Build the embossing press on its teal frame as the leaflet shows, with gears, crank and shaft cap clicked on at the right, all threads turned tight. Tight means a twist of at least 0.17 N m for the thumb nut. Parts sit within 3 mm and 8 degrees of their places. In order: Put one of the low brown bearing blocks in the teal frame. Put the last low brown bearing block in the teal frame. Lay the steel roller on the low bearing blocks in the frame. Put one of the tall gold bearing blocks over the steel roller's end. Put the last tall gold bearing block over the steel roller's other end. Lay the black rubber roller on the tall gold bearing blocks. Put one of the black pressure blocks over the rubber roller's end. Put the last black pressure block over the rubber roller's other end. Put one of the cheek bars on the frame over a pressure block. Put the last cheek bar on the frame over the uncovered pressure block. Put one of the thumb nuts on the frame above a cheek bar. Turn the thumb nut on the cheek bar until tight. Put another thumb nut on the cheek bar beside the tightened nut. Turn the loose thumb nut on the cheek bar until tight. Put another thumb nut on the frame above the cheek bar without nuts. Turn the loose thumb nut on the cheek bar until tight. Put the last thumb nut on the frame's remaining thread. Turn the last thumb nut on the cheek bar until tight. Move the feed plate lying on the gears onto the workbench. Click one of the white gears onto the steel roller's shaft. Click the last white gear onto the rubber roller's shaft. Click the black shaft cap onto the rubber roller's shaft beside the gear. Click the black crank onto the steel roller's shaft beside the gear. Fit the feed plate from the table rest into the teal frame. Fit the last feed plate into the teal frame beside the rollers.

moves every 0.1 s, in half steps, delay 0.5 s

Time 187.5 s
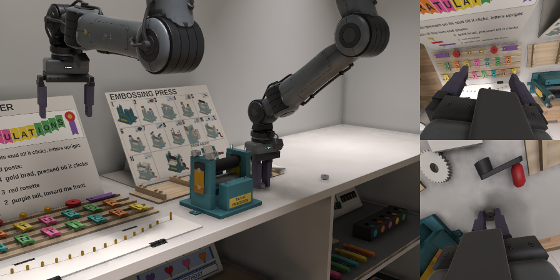C512 R536601588500600500584500555023e585495531 L415542531492599507588503548094e483500464

R499458496500490500500
R495440485500462498500
R488426475500430500500
R487434471500412500500
R486450467500404500500
R484458464498402500500
R484458464498402500500
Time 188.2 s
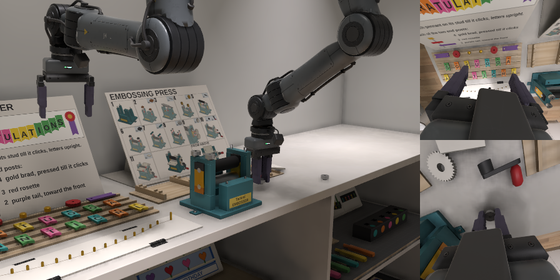C512 R536597588500600500582500558023e587494530 L415542531492599507588503548094e483500464

R484458466498402500500
R486460467500404500500
R484460466500404500500
R484460466498402500500
